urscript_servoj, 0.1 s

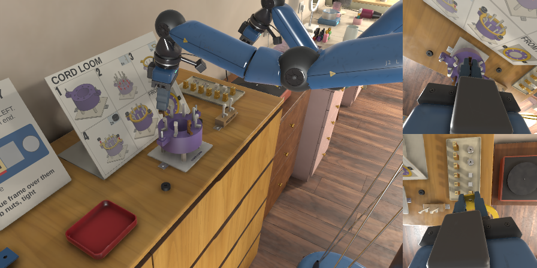R joints 10 25 113 0 -112 0, 600 -308 1194, 43 -8 -90, -18 -98 0, 23. L joints -12 63 42 -2 -97 14, 755 85 1188, 14 1 -99, 6 -100 0, 7. Torso joints 831. Camera 464 869 1676, 18 -80 -58, -97 -23 2
servoj([0.1763, 0.4433, 1.9638, 0.0010, -1.9518, 0.0012]) # right
rq_move(191) # right
servoj([-0.2019, 1.0990, 0.7333, -0.0338, -1.6942, 0.2519]) # left
rq_move(235) # left
set_torso([0.831])

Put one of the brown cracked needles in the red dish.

servoj([0.1751, 0.4441, 1.9640, 0.0000, -1.9534, 0.0017]) # right
rq_move(229) # right
servoj([-0.1900, 1.0928, 0.8246, -0.0489, -1.7563, 0.2417]) # left
rq_move(254) # left
